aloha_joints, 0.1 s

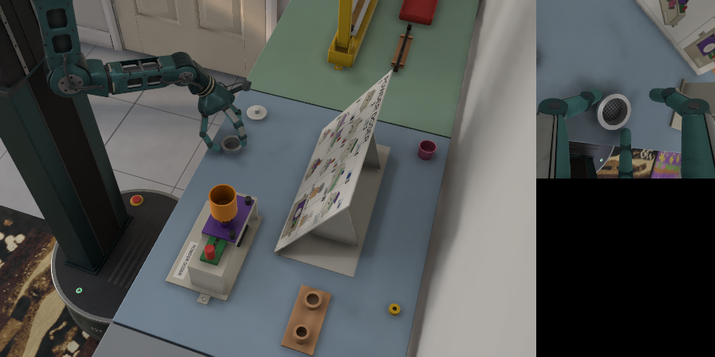R joints -43 -15 96 -1 -45 121, 351 138 42, 51 -28 -81, -6 -95 30, 79, tips 0 -48 152, 41 24 152, -42 24 152. Torso joints 786. Base. Camera 790 -780 1159, -22 58 -78, 94 35 0
[-0.748, -0.255, 1.669, -0.010, -0.785, 2.111, 0.54, 0.000, -0.048, 0.152, 0.041, 0.024, 0.152, -0.042, 0.024, 0.152, 0.786, 0.000, 0.000, 0.000]

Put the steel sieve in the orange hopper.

[-0.722, -0.245, 1.628, 0.013, -0.751, 2.070, 0.40, 0.000, -0.036, 0.152, 0.031, 0.018, 0.152, -0.032, 0.018, 0.152, 0.786, 0.000, 0.000, 0.000]
